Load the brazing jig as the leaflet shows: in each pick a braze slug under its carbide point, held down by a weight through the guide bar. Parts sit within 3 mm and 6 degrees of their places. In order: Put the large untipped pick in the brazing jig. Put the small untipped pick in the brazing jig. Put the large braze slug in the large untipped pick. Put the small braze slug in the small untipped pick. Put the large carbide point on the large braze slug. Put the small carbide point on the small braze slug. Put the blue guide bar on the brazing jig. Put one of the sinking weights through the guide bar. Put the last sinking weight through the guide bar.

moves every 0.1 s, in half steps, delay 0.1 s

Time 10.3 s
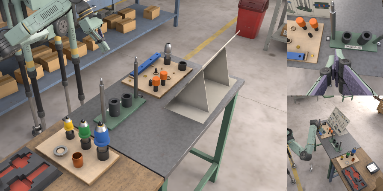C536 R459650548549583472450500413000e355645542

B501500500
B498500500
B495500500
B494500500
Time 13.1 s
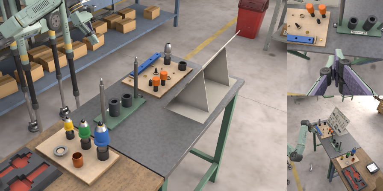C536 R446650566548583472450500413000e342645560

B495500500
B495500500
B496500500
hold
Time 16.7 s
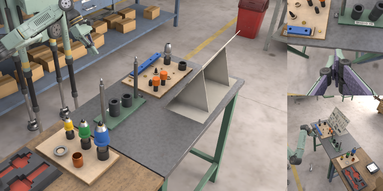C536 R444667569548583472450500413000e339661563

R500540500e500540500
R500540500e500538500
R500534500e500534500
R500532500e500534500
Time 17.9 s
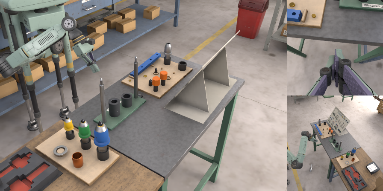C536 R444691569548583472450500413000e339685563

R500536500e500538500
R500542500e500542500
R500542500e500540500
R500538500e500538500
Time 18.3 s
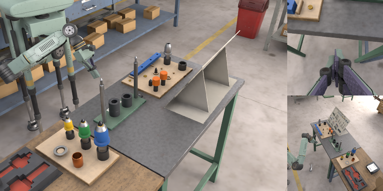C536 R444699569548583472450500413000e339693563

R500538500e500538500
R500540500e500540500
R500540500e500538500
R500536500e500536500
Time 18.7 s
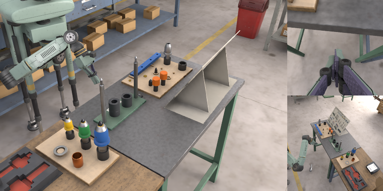C536 R444708569548583472450500413000e339702563

R500532500e500534500
R500534500e500536500
R500536500e500538500
R500530500e502534500
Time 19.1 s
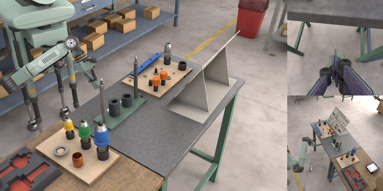C536 R444716569548583472450500413000e339710563

R500522500e502526500
R500512500e500514500
R500502500
hold
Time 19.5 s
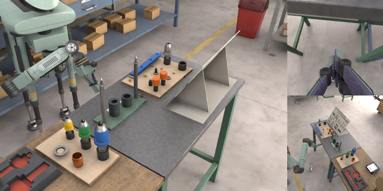C536 R444720569548583472450500413000e340715563

hold
hold
hold
Re489486506
Re477468514
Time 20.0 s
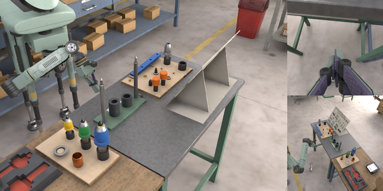C536 R444720569548583472450500413000e340715563

Re474458519
R498508502502502502540e476468516
R491520504504508503540e486482511
R484536509505516507540
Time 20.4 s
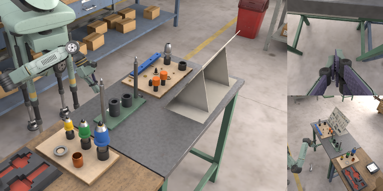C536 R444721569547584472449500414002e335708566

R477554514508522512540
R474568517509528514540
R472574517512530513540
R470576517514532513540
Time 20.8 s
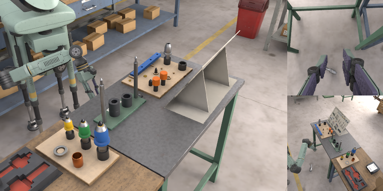C536 R439734572535589469435500424036e334705567

R471578515516532513534
R473580515516532513500
R475578515516532513500
R475580515516532511500e514520491
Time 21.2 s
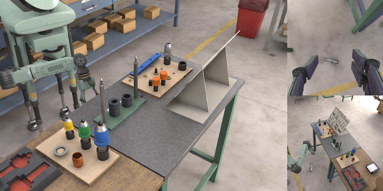C536 R433750575519594473419500442071e335705567

R477580512516532509500
R480580510519532508500
R480578510519532508500
R480580510517530507500
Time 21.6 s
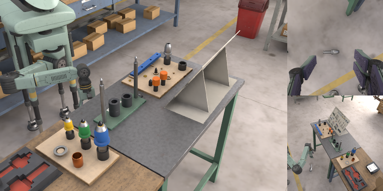C536 R428768578507598483407500463074e336710565

R482582511517532505500
R484580509520532504500
R484582507520532502500
R485580505518532502500
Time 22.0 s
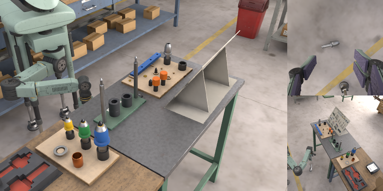C536 R424785580501600495401500486074e336719564

R485582505518532500500
R487582506518532500500e480566510
R489580504519532498500
R489582504519532498500
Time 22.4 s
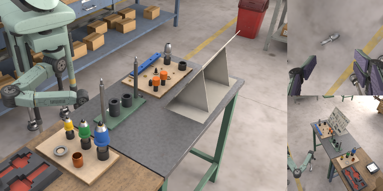C536 R421803581501600509400500510074e332731565

R487582504519532496500
R489580504518532493500
R489582502518532493500
R489582502518532493500
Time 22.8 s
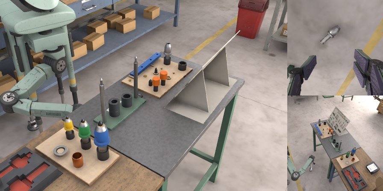C536 R419820582508597522406500533074e326744570

R489582504516532491500
R489580504516532491500e464578556
R489582504516532489500e465582564
R489580504514532489500e469568563
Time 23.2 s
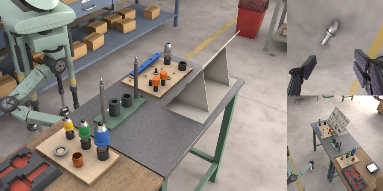C536 R417838582520593532416499555074e319759579

R489580504513532488500e471556562
R489582504513534486500e475556566
R487582504513532486500e479554567
R487582506511532486500
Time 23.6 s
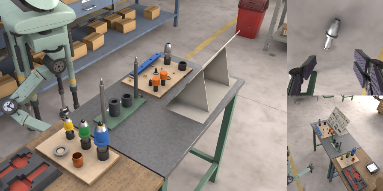C536 R414856583537586534432500573074e313772592

R487580506511532484500
R487578506509532484500
R487570506507530485500e494530550
R491556504506524489500e497512524
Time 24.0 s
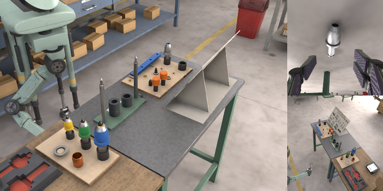C536 R412872585554578531450500587074e310783607

R493540503504516493500e498504508
R498522502501508496500e500502502
hold
hold
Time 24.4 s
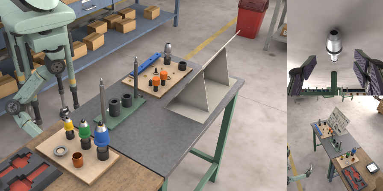C536 R410880585561575527459500591074e310785610

hold
R509516504e511502486
R519532508500500502500e522508480
R530550512e536518474
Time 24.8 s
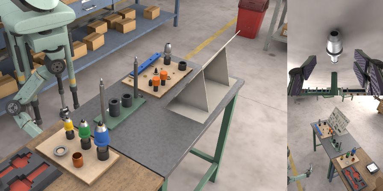C536 R412882586560575527459500591074e311785609

R536560513500500502500e544522472
R536562513e548524473
R531556510e545522480
R521546508498500502500e536516485
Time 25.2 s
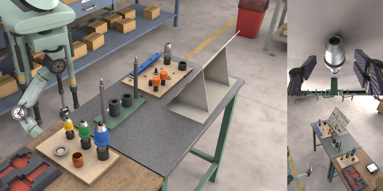C536 R419895588560575527459499591074e320790604

R513530505e522510492
R505516503
R502506500
hold
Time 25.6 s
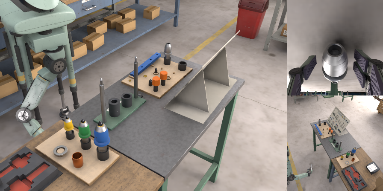C536 R421900590559576527459500591074e325793602

R500500500500500500460
R500500500500500500460
R500500500500500500460
R500500500500500500460
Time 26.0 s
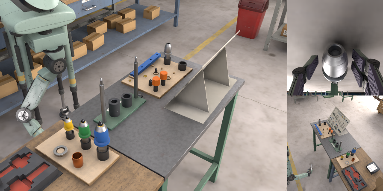C536 R421900589559576527459500591063e325793602

R500500500500500500460
R500500500500500500460
R500500500500500500490
R500500500500500500490
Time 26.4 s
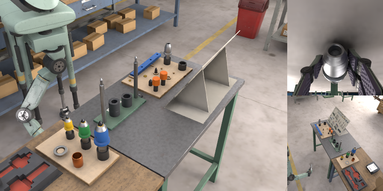C536 R421900589559576526459500591048e325793603

R500500500500500500490
hold
hold
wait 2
R500500500499500504500
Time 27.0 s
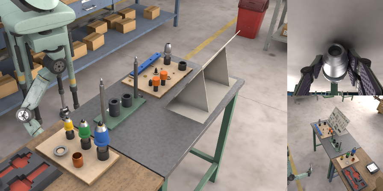C536 R421900589559576526459500591048e325793603

R500498500497500505500
R500498498496498509500
R502498498496498511500
R503496496493496515500
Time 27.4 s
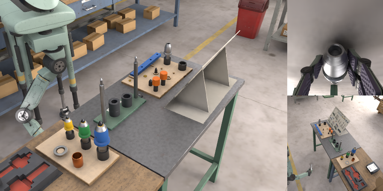C536 R422900589555579525458500591048e326791599

R505494497491496516500
R505494495490494518500
R507494493491494516500
R507492493493496515500
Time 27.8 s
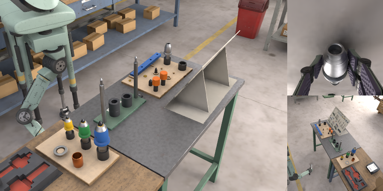C536 R423899589544587522455500589048e330785590

R507490493491498513500
R510486492491496513500
R513480494491494515500
R517472497491492516500e520498490
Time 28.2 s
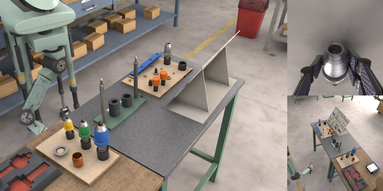C536 R424898588532593518452499588048e334783585

R519466498488490520500e521506496
R521458498486488520500e531504490
R521460498486486520500
R524464501486486518500
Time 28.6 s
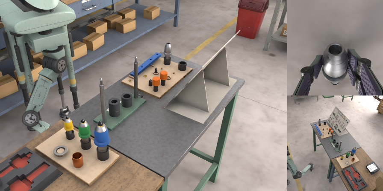C536 R428892588515598510445500583048e340784583

R524468501486486520500
R524470503486486520500
R524472505486486518500
R525474507484484517500
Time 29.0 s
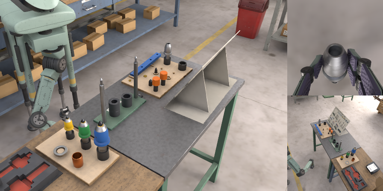C536 R432886588498600499437500577048e353782578

R525474507484484517500
R525476509484484517500
R525476509483484515500
R524478511483484515500
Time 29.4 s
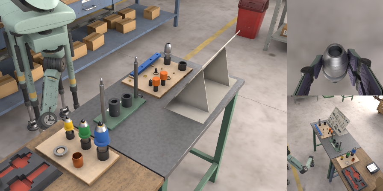C536 R437883590485598485428500569048e367782575

R524480513483484515500
R522482514483482515500
R521482516481482515500
R521484516481482513500
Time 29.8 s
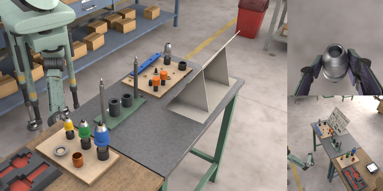C536 R442880592477592469419500559048e382782577

R521486518481482513500
R518486520479482512500
R516488522479482512500
R516490522480482510500e562498525
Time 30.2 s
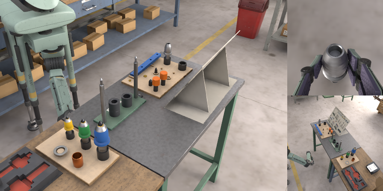C536 R446878596474583452412500548048e395782581

R514492521480482510500e560496526
R514492523480482508500e553502531
R511494525480482508500
R509496526478480508500
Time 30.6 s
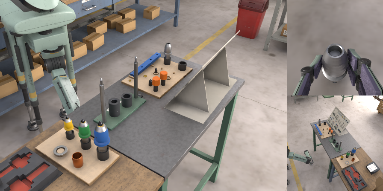C536 R449878601475573436407500536048e408783587

R507496524480480506500
R504498521483484505500
R503498517485486503500
R501498515489490504500
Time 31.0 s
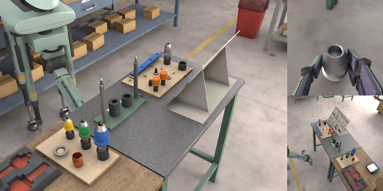C536 R450878605482561423403500524048e416785596

R502496511493492503500
R501494506
R500488502
R500482500
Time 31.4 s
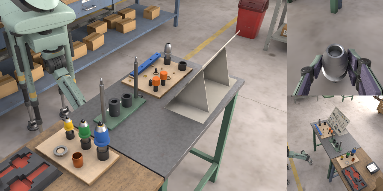C536 R450878607485557419402500518048e418786599

R502476498
R502482500
hold
hold
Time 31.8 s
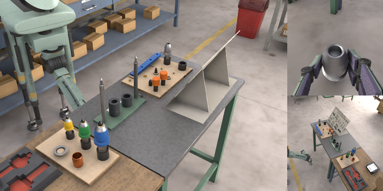C536 R450875607485558420402500519048e418785597

R500494502496500501500
hold
R500494502498500500500
hold
